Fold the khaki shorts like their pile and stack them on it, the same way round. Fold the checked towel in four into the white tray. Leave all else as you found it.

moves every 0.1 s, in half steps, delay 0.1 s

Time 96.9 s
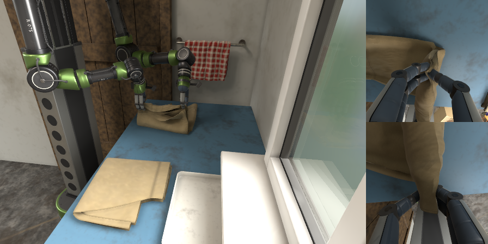C529 R449621509500600500487500401002t500484643i512503646m488503646e369565455 L503615502500600501487501401000t500508643i512497646m488498646e426563555

R500498516 L501498522
R501500524498500500500 L502500532
R503500530 L505500543
R502502534496500500500 L506500549
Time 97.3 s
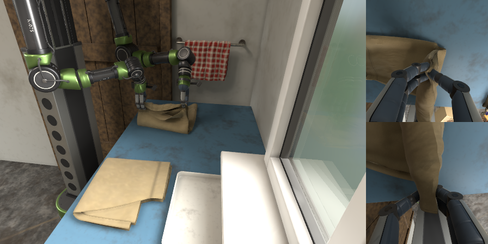C529 R450622512500600499487499401002t500484643i512503646m488503646e370565455 L504615506500600500487500401000t500508643i512497646m488498646e426564556

R502502536496500502500 L506500553
R502502538 L506502555
R504504537496500502500 L506504555
R504504537 L506504553
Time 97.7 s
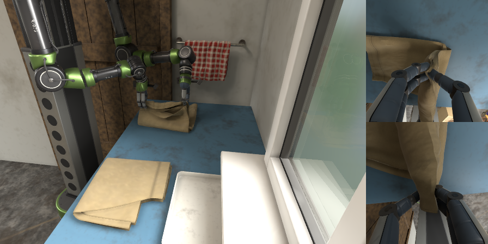C529 R450622517499600497487497401002t500484643i512503646m488503646e374565457 L505615514500600500487500401000t500508643i512497646m488498646e425564558

R504504537496500500500 L506504553502500500500
R502506536 L506504551
R502508536 L506506551
R502510536498500500500 L506510551
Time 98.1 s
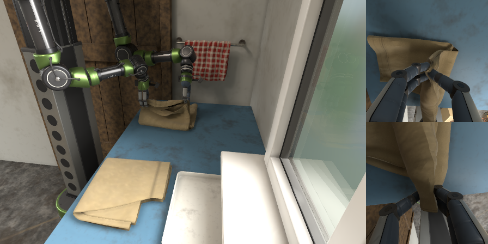C529 R451623523499600495487495401002t500484643i512503646m488503646e377565460 L506616523500600500487500401000t500508643i512497646m488498646e424564559

R502514534 L506516549
R504514535498500500500 L506522549
R502518532 L506526549
R502518534498500500500 L507530547
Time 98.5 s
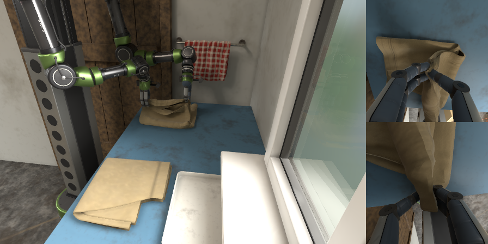C529 R452626529499600494487494401002t500484643i512503646m488503646e381565462 L507619531500600500487500401000t500508643i512497646m488498646e424564560

R502520532 L507530545
R501522530498500500500 L505532543
R501522528498500500500 L505532543
R501524524 L503534541
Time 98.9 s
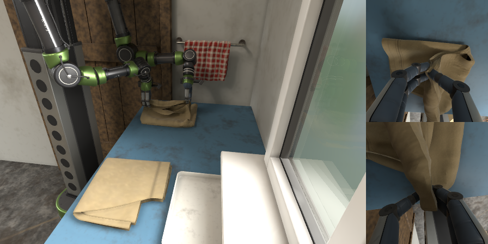C529 R452629534499600492487492401002t500484643i512503646m488503646e384564466 L509624538500600500487500401000t500508643i512497646m488498646e425564561

R501526524498500500500 L504536539
R501526522498500500500 L504538537
R499528522 L504538535
R500526518 L505536531
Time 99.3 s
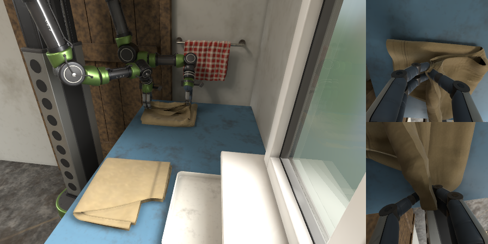C529 R453633538499600491488491401002t500484643i512503646m488503646e387564469 L510630544500600500487500401000t500508643i512497646m488498646e426564562

R500524516 L503532525
R499520510500500500500 L502524518
R499514508 L501516512
L499510506
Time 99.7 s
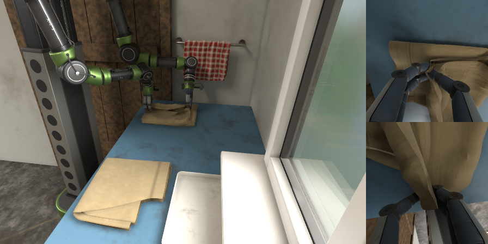C529 R453637541499600490487490401002t500484643i512503646m488503646e389563471 L510635549500600500487500401000t500508643i512497646m488498646e427563563

R498502502500500500500
hold
L498498500
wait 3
L498498500
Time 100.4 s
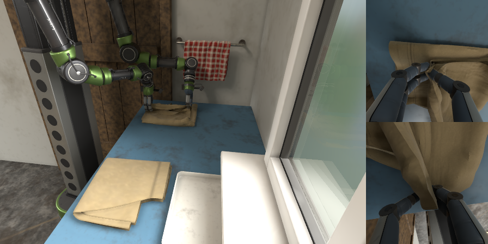C529 R453638541499600490488490401002t500484643i512503646m488503646e390563472 L510637549500600500487500401000t500508643i512497646m488498646e428563563

hold
L498498498
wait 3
R498500500t500527486i500477487m500478487 Lt500475485i500522487m500522487
R498500500502500500500t500517492i500489493m500490493 Lt500485492i500511493m500511493
R498500502506500499500t500500499i500511499m500511499 L498500500504500500500t500503500i500493499m500492499
R498500502508500499500t500488502i500524501m500523501 L498500500506500499500t500515503i500482501m500480501
R499502506512500497500t500485503i500525501m500524501 L498502502508500499500t500518503i500480501m500479501
R501502508514500498500t500486503i500519501m500518501 L496502504510500497500t500516503i500484501
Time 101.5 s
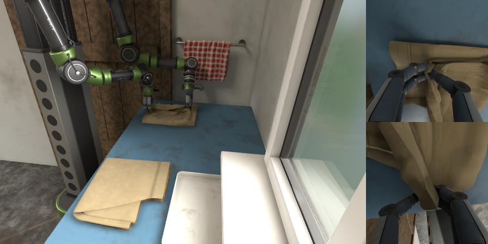C529 R453638541499600493488492401013t500483643i512512645m488512646e389563471 L510637549500600502487502401003t500511643i512491645m488491645e428563563

R500504514518500498500t500495501i500508500m500508500 L495504506512500497500t500506501i500493500m500493500
R502504520518500498500t500499500i500502500m500502500 L495502507514500498500t500501500m500498500
R503504529519500496500i500499500 L497502510514500498500
R504504535519500496500m500499500 L497500512514500498500
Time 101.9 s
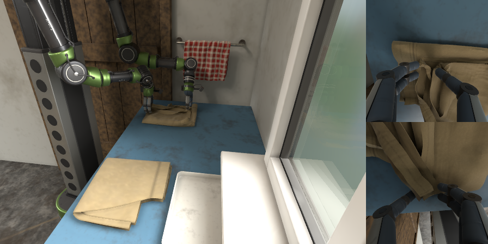C529 R454639544500600501488501401042t500470646i512529646m488529647e388563470 L510637550501600508487508401032t500525646i512477646m488477646e427564563

R506504539518500498500 L496500514512500497500
R506504539516500498500 L496500516512500497500
R507502541516500498500 L496500518514500498500
R505502541514500498500 L496500520514500500500
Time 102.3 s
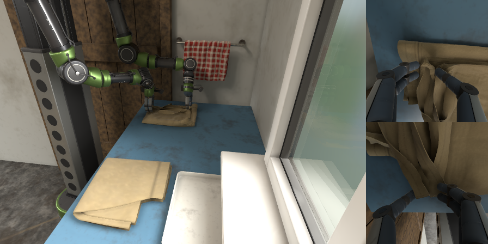C529 R455640550501599511488511401041t500471646i512528646m488528647e390563471 L510638553502599515487515402031t500524645i512477646m488477646e426564562

R505500543512500497500 L495498524514500500500
R505502543512500497500 L493498525514500500500
R507502543512500497500 L493496527514500498500
R507502541512500497500 L493496527514500498500
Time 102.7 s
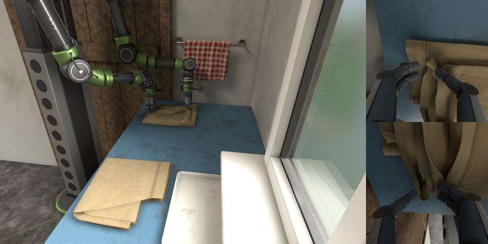C529 R456640557502598518488518402041t500471646i512528646m488528647e392562474 L510638556503597523487523403031t500525645i512477646m488477646e425564562

R506500539510500499500 L493496525514500498500
R504500535510502499500 L494494521512500497500
R503498529510502499500 L494492515510500497500
R502496520508500499500 L495488511
